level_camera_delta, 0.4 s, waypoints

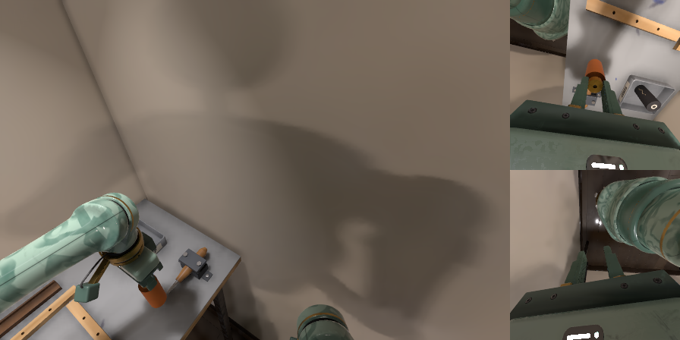R 105 646 110, 0 100 1, -27 1 -96, 33. L -235 527 238, 0 100 0, -85 0 52, 24. Base. Camera 1518, 0 66 75, 100 0 0

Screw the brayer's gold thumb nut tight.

L500500500500609501476
